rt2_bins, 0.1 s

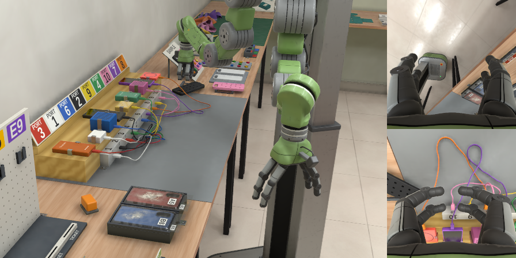R 153 -659 130, -1 -1 -100, 48 88 -1, 23, tips 19 -19 130, 18 19 130, -18 19 130, -18 -19 131. L 249 577 256, 0 0 -100, 100 10 0, 126, tips 18 74 147, 18 -74 147, -18 -74 147, -18 74 147. Base. Camera 785 1532 893, -27 -87 -41, -96 28 3

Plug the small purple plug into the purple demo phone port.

0 121 132 129 128 128 128 208 128 128 128 128 128 128 128 128 128 128 128 128 128 128 128 128 128 128 0 128 128 128 128 128 128 128 128 128 128 128 128 128 128 128
